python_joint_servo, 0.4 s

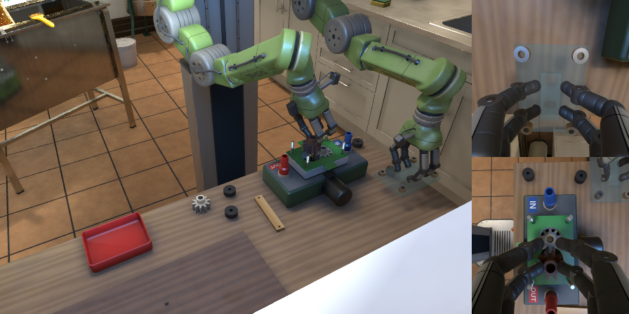R joints -14 -6 55 71 143 148 144, 487 -2 1021, 0 37 -93, 100 1 0, 13, tips 18 -15 147, 18 15 146, -18 16 147, -18 -16 147. L joints -1 29 33 34 40 -117 41, 635 184 930, 0 -1 -100, -100 -1 0, 23, tips 18 19 146, 18 -20 146, -18 -20 146, -18 19 146. Torso joints 800. Base. Camera 1087 -517 1548, -71 34 -61, 45 89 -3
right.servo_j([-0.245, -0.099, 0.956, 1.236, 2.498, 2.580, 2.506])
right.gripper.move(0.013)
right.move_thumb(0.018, -0.015, 0.147)
right.move_index(0.018, 0.015, 0.146)
right.move_middle(-0.018, 0.016, 0.147)
right.move_ring(-0.018, -0.016, 0.147)
left.servo_j([-0.022, 0.500, 0.574, 0.593, 0.694, -2.050, 0.719])
left.gripper.move(0.023)
left.move_thumb(0.018, 0.019, 0.146)
left.move_index(0.018, -0.020, 0.146)
left.move_middle(-0.018, -0.020, 0.146)
left.move_ring(-0.018, 0.019, 0.146)
torso.move(0.800)
base.move(0.000, 0.000, 0.000)

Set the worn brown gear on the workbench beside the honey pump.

right.servo_j([-0.214, -0.033, 1.115, 0.968, 2.390, 2.734, 2.119])
right.move_thumb(0.018, -0.015, 0.146)
right.move_middle(-0.018, 0.010, 0.144)
right.move_ring(-0.018, -0.009, 0.145)
left.servo_j([-0.023, 0.499, 0.577, 0.594, 0.696, -2.053, 0.721])
left.gripper.move(0.009)
left.move_thumb(0.018, 0.013, 0.143)
left.move_index(0.018, -0.009, 0.142)
left.move_middle(-0.018, -0.008, 0.142)
left.move_ring(-0.018, 0.007, 0.141)
